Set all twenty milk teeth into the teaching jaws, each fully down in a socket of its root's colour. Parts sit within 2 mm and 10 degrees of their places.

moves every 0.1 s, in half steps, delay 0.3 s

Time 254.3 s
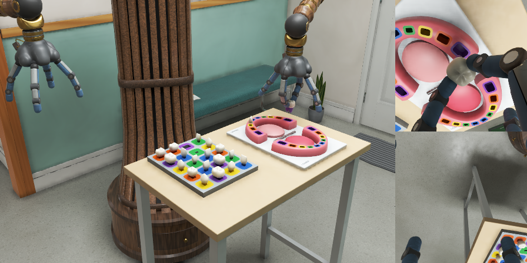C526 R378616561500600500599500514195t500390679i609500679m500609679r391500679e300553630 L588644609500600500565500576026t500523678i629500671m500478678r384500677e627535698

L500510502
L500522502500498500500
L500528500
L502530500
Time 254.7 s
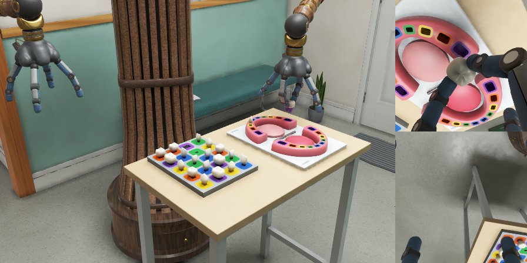C526 R378616561500600500599500514195t500390679i609500679m500609679r391500679e300553630 L588644609500600500565500576026t500523678i629500671m500478678r384500677e627535698

L500528502
L498524502
L498524502
L498524502
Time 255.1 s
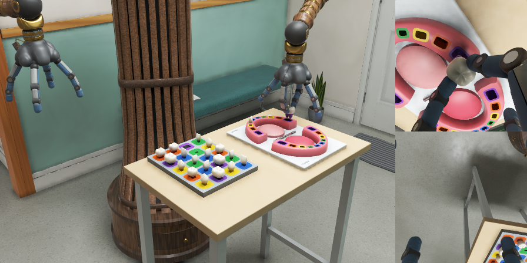C526 R378616561500600500599500514195t500390679i609500679m500609679r391500679e300553630 L588651609500600500565500576026t500523678i629500671m500478678r384500677e626539697

L498524502
L500524502
L500518500
hold
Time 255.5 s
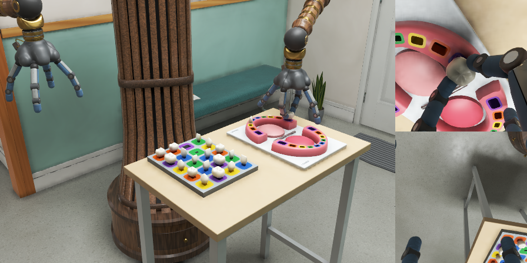C526 R378616561500600500599500514195t500390679i609500679m500609679r391500679e300553630 L588656609500600500565500576026t500523678i629500671m500478678r384500677e626543697

hold
L500502502t500490495m500514493
L502498502t500497499m500505498
L502492502t500501500m500499500e501486494
L498482500t500501500e501484494
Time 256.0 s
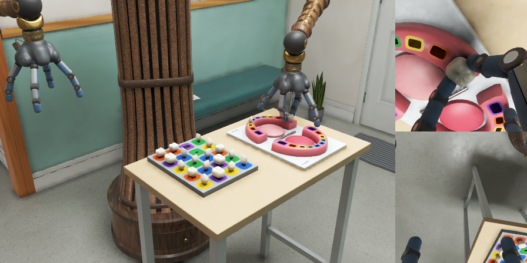C526 R378616561500600500599500514195t500390679i609500679m500609679r391500679e300553630 L588658609500600500565500576026t500523678i629500671m500478678r384500677e625545697

L489466495t500502499m500499499
L476454489500502500500t500503500m500497500
L450458470500504500500i504500497m500496500r493500497
L424472455500504500500t500502501i508500494m500496501r483500491
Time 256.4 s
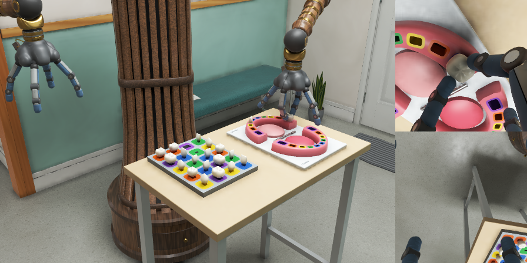C526 R378616561500600500599500514195t500390679i609500679m500609679r391500679e300553630 L588656608500600500565500576028t500524678i629500671m501477678r384500677e626543696

L411486447500504500500i506500495r483500490e486510405
L411494447500504500500t500501500i513500490r484500489
L411496447500504500500t500501500m499499500r485500489
L411496449i509500492
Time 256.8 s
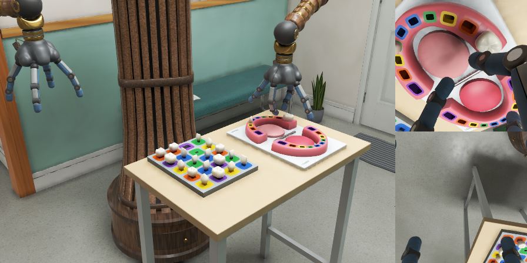C526 R378616561500600500599500514195t500390679i609500679m500609679r391500679e300553630 L573648599500600500567500574035t500528679i632500669m501473679r371500670e625542682

L411498449500504500500i505500496r493500494e466522406
L411500447i505500496m500499500r497500497e459518402
L413498446498504500500e456518409
L413498448e453516413
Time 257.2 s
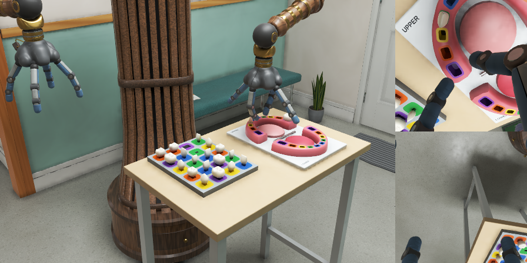C526 R378616561500600500599500514195t500390679i609500679m500609679r391500679e300553630 L556648588500600500568500573037t500528679i641500662m500472679r356500660e621545667

L411498449498504500500
L411498449
L413500448500504500500
L413498446e433512420
